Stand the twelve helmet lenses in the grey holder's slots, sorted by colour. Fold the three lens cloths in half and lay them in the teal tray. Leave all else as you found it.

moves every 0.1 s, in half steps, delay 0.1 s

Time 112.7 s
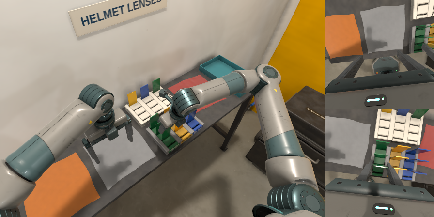C548 R504676380479594527578500562051e596619393 L455658343500600500578500563128e412604271

R499512498
R499512498
R501514497
R501512497
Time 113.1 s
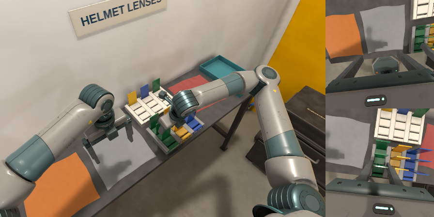C548 R503678380479594527578500562051e596620394 L455658343500600500578500563128e412604271

R501512497
R499512498
R499512498
R499512498
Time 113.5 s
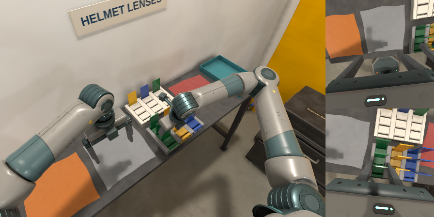C548 R504681380479594527578500562051e596622394 L455658343500600500578500563128e412604271

R501512497
R501514497
R501512497
hold
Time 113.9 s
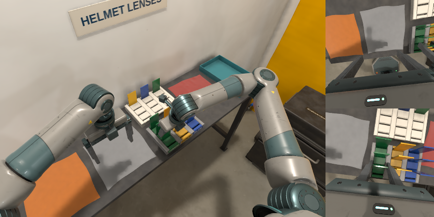C548 R504684380479594527578500562051e596623394 L455658343500600500578500563128e412604271

hold
R499498498
hold
hold
hold
